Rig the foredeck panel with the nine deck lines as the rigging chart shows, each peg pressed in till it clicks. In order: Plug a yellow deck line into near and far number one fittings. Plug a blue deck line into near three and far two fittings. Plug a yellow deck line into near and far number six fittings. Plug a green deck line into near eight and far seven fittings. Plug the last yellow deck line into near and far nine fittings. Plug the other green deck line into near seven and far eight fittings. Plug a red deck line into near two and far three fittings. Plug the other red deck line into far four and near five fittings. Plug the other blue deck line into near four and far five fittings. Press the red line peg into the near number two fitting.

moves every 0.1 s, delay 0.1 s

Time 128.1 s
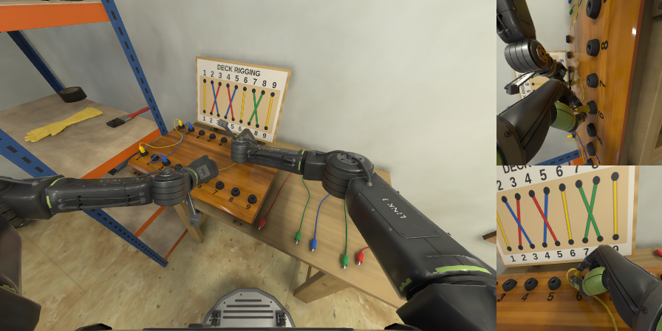C546 R489614402453566558566483573000t521539623i516559626m506545562r490543556l478542551e555575314 L460613350461569561417502445001t516464623i516441625m506455563r490457556l478458551e386567290 E500546

R502513497498486500500
R504511497499491500500
hold
hold
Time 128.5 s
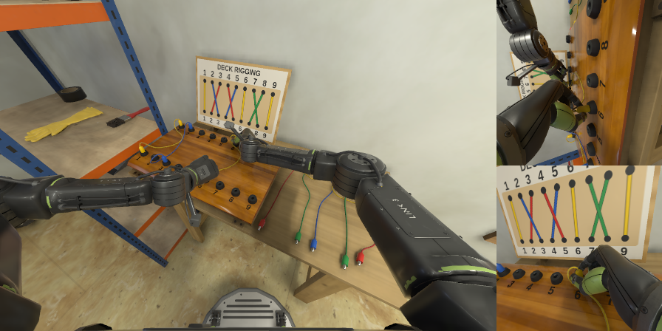C546 R488614402444566550554483582000t523542622i516558625m506545562r490543556l478542551e562575313 L460613349461569561417502445000t516464623i516441625m506455563r490457556l478458551e386567290 E500546

R501504498498500499500t498521490i505471486 L500500500t504475489i505528486
R500499499t499507497i501490496 Lt501491498i501510497
R500499499t500499500i500501500 L500499500t500501500i500499500
R500498499t500497500i500503500 Lt500503500i499497500
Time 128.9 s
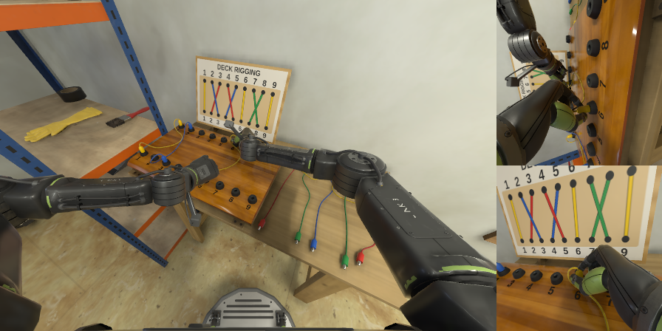C546 R488614402445567549554484583000t522541622i516559625m506545562r490543556l478542551e561574313 L460613349461569561417502444002t515465624i516441625m506455563r490457556l478458551e386567290 E500546

R501492498t500496500i500505500e502492501 L501496498t500504499i500495500
R503484497500499499500t496488502i499509500m500499505r500498504l500498504 L503492495499500500500t500509500i500492500m500501505r500500503l501502502
R506474496500498497500t495488502m500499504r500499503l500499503 L506486492497501500500i500493500m500501504r500501504l501502505
R508466495500497496500t494491502i499504500m500499507r500498507l501498506 L508483490496502500500t500505501i500497500m500501507r500502507l500501504
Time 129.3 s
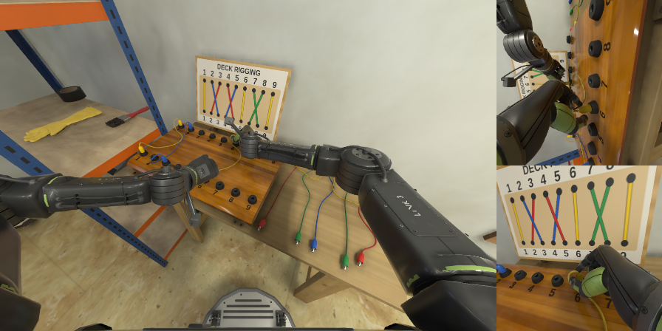C547 R489610401445568549553483583008t520533623i516566626m506544565r490542558l478540553e563571313 L460612348461570560417501444012t515472623i516433625m506456565r490457558l479460552e386566289 E500546

R511463494500495495500m500500504r500500504l501499504e516473501 L512481488495503500500m500500506r500501504l500501503
R514466493498492493500m500501504r500500504l500500503 L515482487494503500500m500500506r499499503l500500502
R519475493496490491500t499499500i500499500m500500502r500500502l500500502 L518484487492504500500m500500502r500500502
R522484493495489490500m500500502r500500502 L520487488491505499500m500500502r500500502l500500502
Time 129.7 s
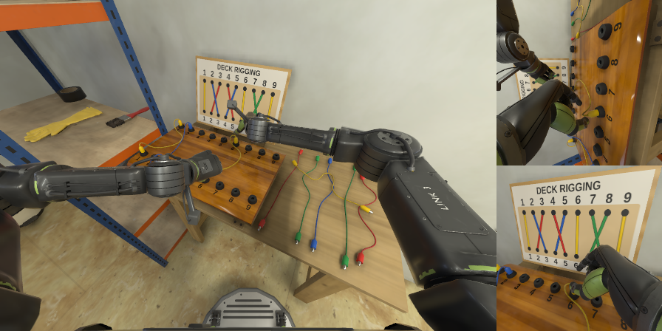C547 R494596398448574542544481588015t516526624i515569626m506544570r490541563l478540557e570561313 L465604343463575556414497448016t515475624i516432625m506457573r490458563l478461557e387561292 E500546

R524490493494487489500m500500502 L521488489490505499500
R524493493493486489500m500500502r500500501l501500501 L522490489490505499500r500501501l500500502
R525494493492486488500m500500502r500499501 L523490489490505499500r500501501
R525495493492487488500 L523490489490505500500r500501501l501500501
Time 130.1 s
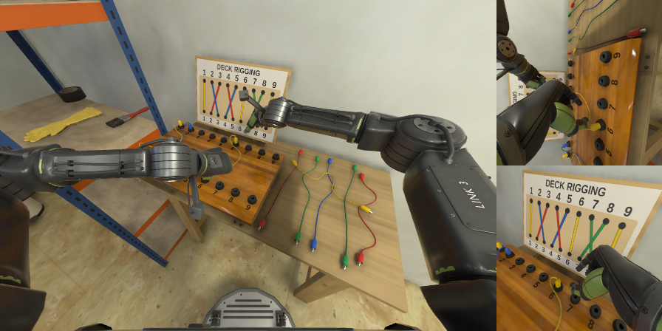C547 R504593395454585525524485596015t516526624i515568626m507544573r490541565l478539559e578552311 L474600338469583547411491456016t515475624i516432625m507457574r490459565l478461559e392556297 E500546

R525495493493486488500m500500501r500499501 L523491489489505500500
R524496493493486488500 L522491489489505499500e516487511
R524496493492486488500 L522491490490505499500
R523495492492486488500 L522490490490505499500
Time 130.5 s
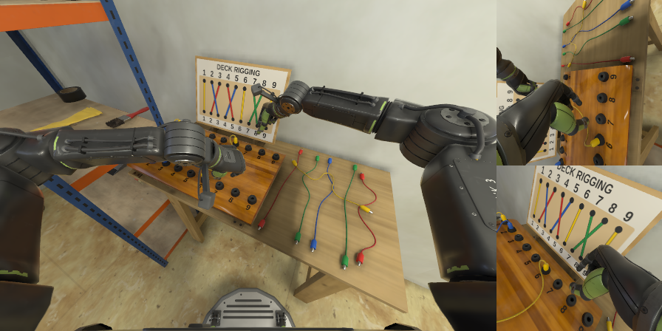C547 R514591391466594506502494600015t515526624i515568626m507544574r490540566l479539559e583546309 L484597333472589535408485465016t515475624i516432625m507457574r490460566l479461559e399552302 E500546

R523496492493486488500 L522491489490505499500
R523496492493486488500 L522491489490505499500
R524497493494487488500 L522493489489505499500
R524498495496487489500 L521495490489506499500
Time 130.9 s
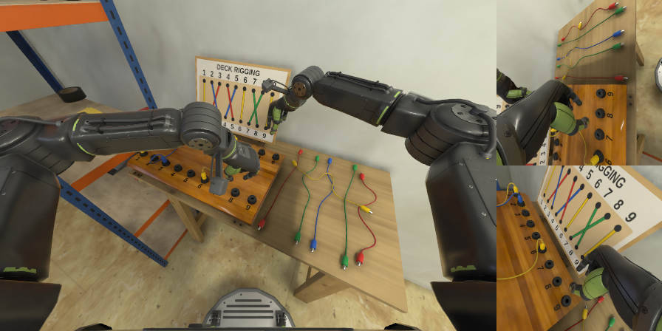C547 R525590387483598490481507598015t515526624i515568626m507544574r490540566l479539559e584545308 L494594328475594523405481475016t515475624i516432625m507457574r490460566l479461559e407549307 E500546

R524501497500487489500 L520498490488506499500
R525504499504487489500e507499497 L519501489487506499500
R526508501507487490500e512500494 L518506489486507499500
R526509503510487492500 L517509490486507498500
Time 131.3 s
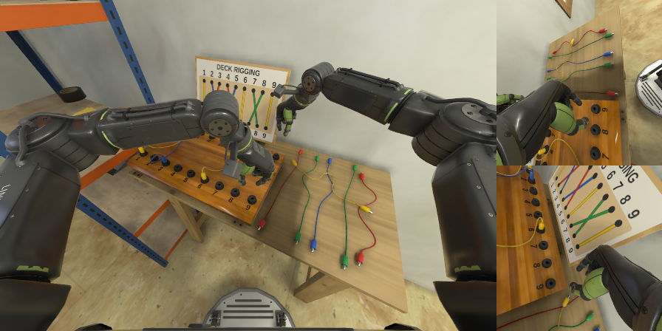C547 R536591387501600490464510593015t515526624i515568626m507544574r490540566l479539559e586544307 L502594323478597507403478488016t515475624i516432625m507457574r490460566l479461559e415550310 E500546

R526510504512487492500 L517510490486507498500
R526511504513488492500 L517510490486508499500
R526511504513488492500 L517510489485508499500
R526512504512487492500 L516510489485507499500
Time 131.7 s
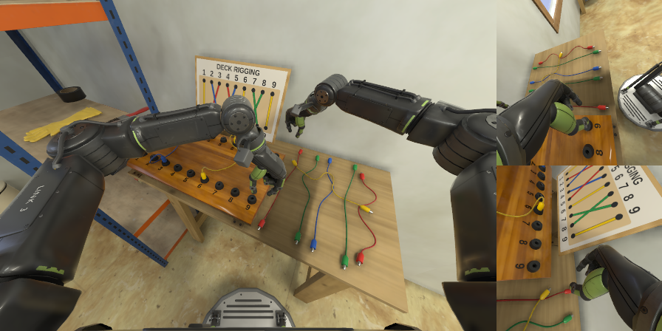C547 R548596389514599509448499586015t515526624i515568626m507544574r490540566l479539559e595546302 L510598319479597488402479504016t515475624i516432625m507457574r490460566l479461559e423556313 E500546

R526511504512487492500 L516511490486507499500e522514504
R526511504512488492500 L516511490486507499500
R526511504512488492500 L516510489485507499500
R526512504512487492500 L516510489485507498500
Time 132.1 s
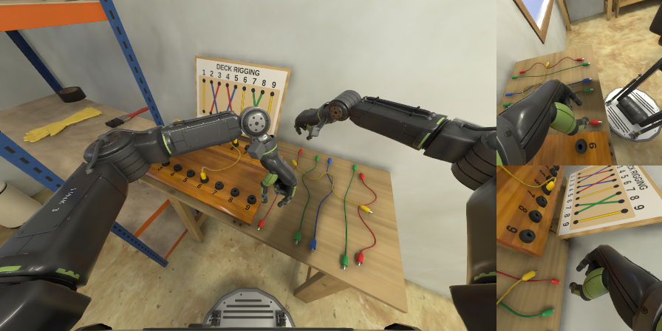C547 R561602392523593530433493574015t515526624i515568626m507544574r490540566l479539559e603551297 L517603314478592469403483519016t515475624i516432625m507457574r490460566l479461559e432563315 E500546

R526512503512487492500 L516511490486507498500
R525513502512487492500e513511489 L516513490486508499500
R521517499511488491500e511511488 L516517489486508499500
R517522494509488490500e509512490 L515522489486507499500e531516495
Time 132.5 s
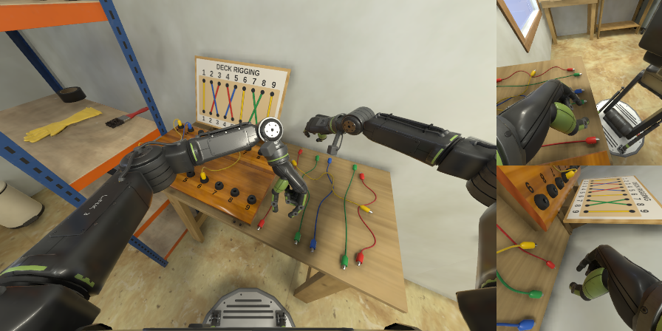C547 R572607395527582550419491558015t515526624i515568626m507544574r490540566l479539559e609556291 L524609309474584452406490533016t515475624i516432625m507457574r490460566l479461559e444571315 E500546

R510526489507489490500e508511491 L512526490487506499500e529511495
R504526487505492491500 L509526492490505499500
R500520488503494493500 L505521494493504499500
R498514490501496495500 L503515495495502500500
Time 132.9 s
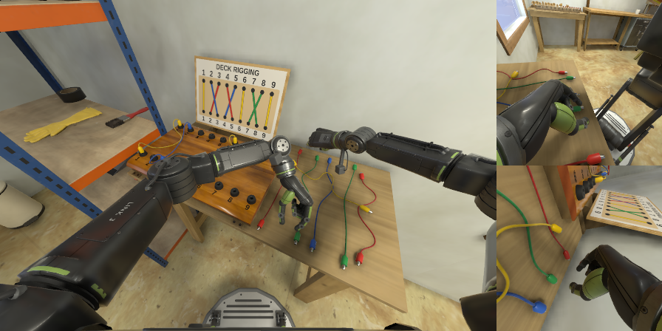C547 R577618391530573561411499545015t515526624i515568626m507544574r490540566l479539559e613560287 L529619305471575440409498542016t515475624i516432625m507457574r490460566l479461559e456577312 E500546

R498506494 L501507497498501500500
R498501497500500499500
hold
hold
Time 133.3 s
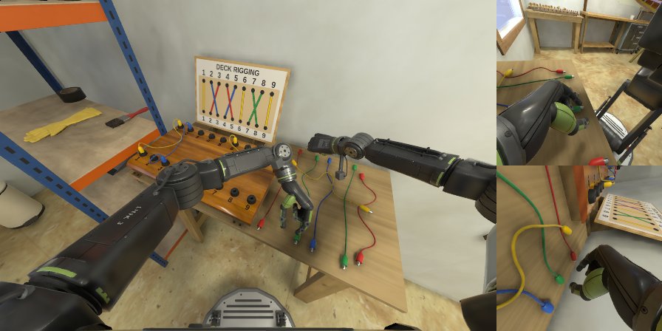C547 R577621390531572562410501543015t515526624i515568626m507544574r490540566l479539559e613562286 L530622304470573438410500544016t515475624i516432625m507457574r490460566l479461559e460580311 E500546

hold
hold
R498498498 L498499499
L496499499
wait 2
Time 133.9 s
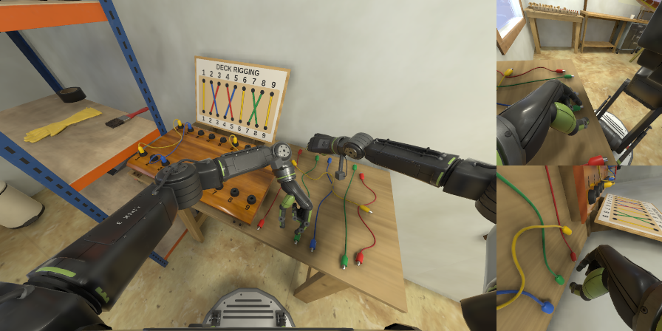C547 R576621390531572562410502543015t515526624i515568626m507544574r490540566l479539559e613562286 L529622304470573438410499544016t515475624i516432625m507457574r490460566l479461559e459580311 E500546

hold
B499497499
B494488496
B488475492
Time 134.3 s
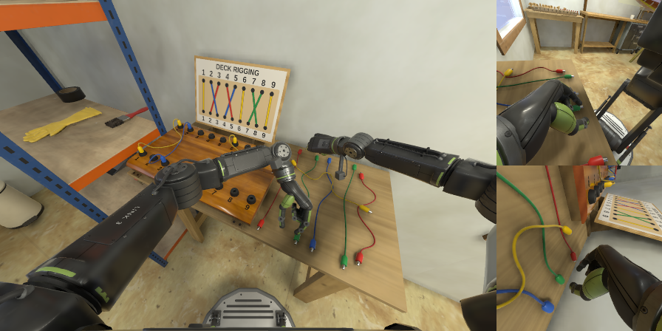C547 R577621390531572562410502543015t515526624i515568626m507544574r490540566l479539559e614562286 L530622304470573438410500544016t515475624i516432625m507457574r490460566l479461559e459580310 E500546

B483464489
B480457486
B478455486
B480459487
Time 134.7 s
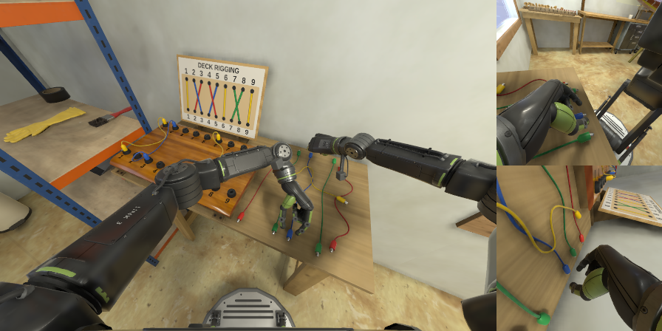C547 R577621389531572562410501543015t515526624i515568626m507544574r490540566l479539559e611562288 L530622304470573439410499544016t515475624i516432625m507457574r490460566l479461559e456580312 E500546

B485468490
B491481494
hold
hold
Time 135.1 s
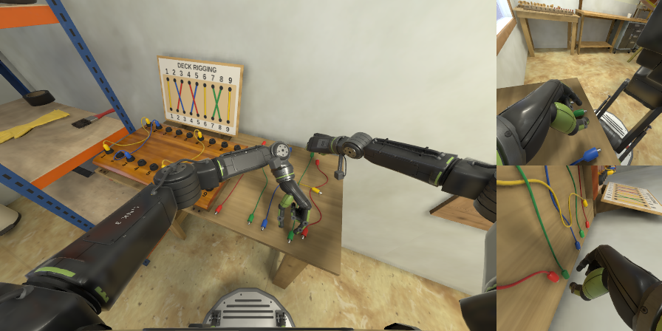C546 R575621390531572562410501543015t515526624i515568626m507544574r490540566l479539559e611562288 L528622305469573439410499544016t515475624i516432625m507457574r490460566l479461559e456581312 E500546

hold
hold
hold
hold
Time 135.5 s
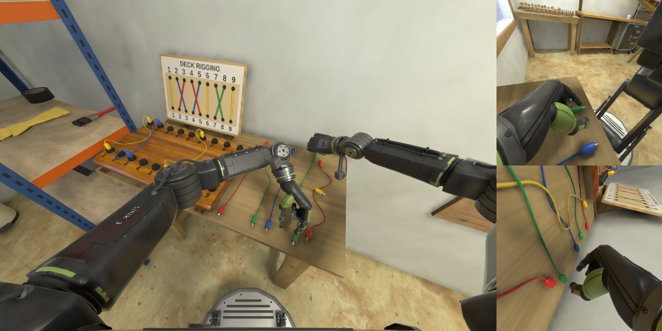C547 R577621390531572562410502543015t515526624i515568626m507544574r490540566l479539559e614562286 L530622304470573438410500544016t515475624i516432625m507457574r490460566l479461559e460580310 E500546

R499499498
hold
hold
hold
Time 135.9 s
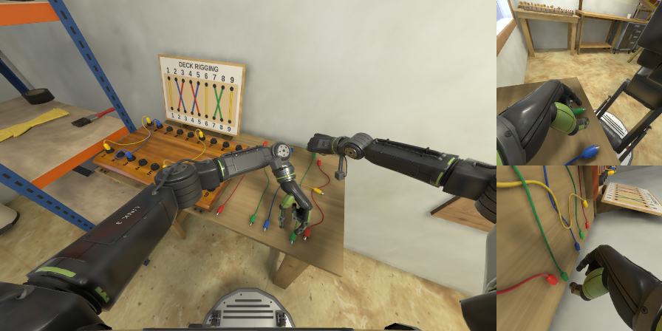C547 R576621390531572562410501543015t515526624i515568626m507544574r490540566l479539559e613562286 L529622304470573438410499544016t515475624i516432625m507457574r490460566l479461559e459580311 E500546

R499501499 L503502498
R500505499501499500500 L506506497
R500510500502499500500 L508511496
R499512501502499501500 L508514496501500499500
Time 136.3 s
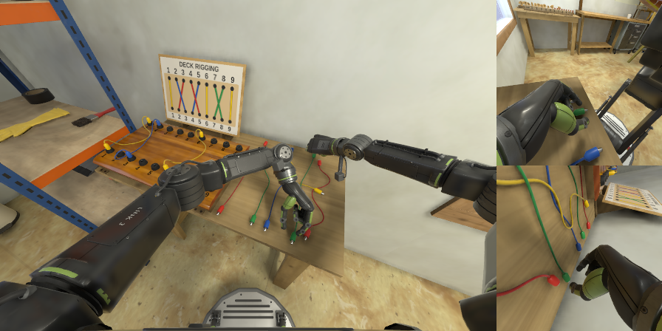C547 R577623390530571563409501542015t515526624i515568626m507544574r490540566l479539559e613562287 L531624304470573438410499544016t515475624i516432625m507457574r490460566l479461559e461581310 E500546

R498512500 L505515497
R498512498 L501513499
R498509498 L499509499
R498505498 L499505498
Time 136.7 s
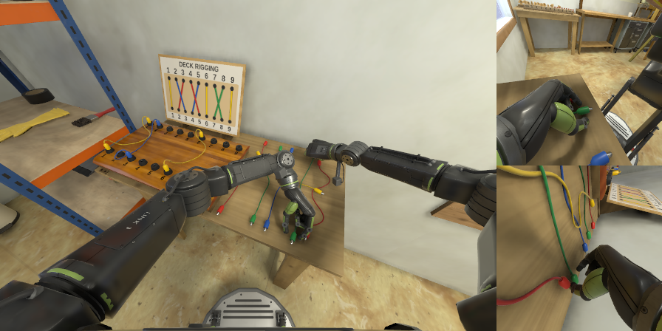C547 R576629391529571564409500542015t515526624i515568626m507544574r490540566l479539559e612566287 L533631303470573439410500544016t515475624i516432625m507457574r490460566l479461559e464584308 E500546

L499502499i499500500
R499500498 Lt498500500
Lt499494499i500504499
Lt499486496i501512497m500500497r500500497l500500498
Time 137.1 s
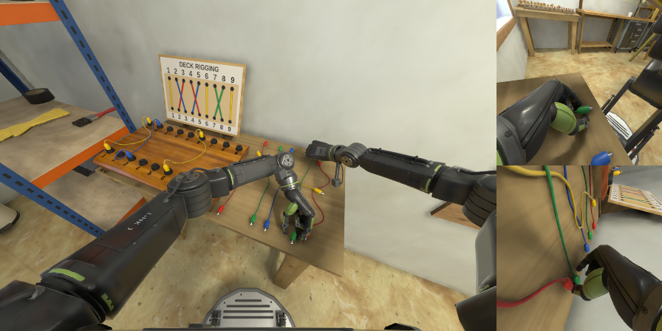C546 R577630391529571564409500542015t515526624i515568626m507544574r490540566l479539559e612566288 L534632304470573439410500544016t517475624i516432625m507457574r490460566l479461559e465585308 E500546

Rt500505500i500494500 Lt500479493i502519494
R501499499500499499500 L499499498t500480493i502518494m500500497r500500497l501500497
R503499498i501493500 L500497498500499500500m500500497r500500497
Rt501504500i501493499 Lt501487496i502512496m500500497r500500497l501499498
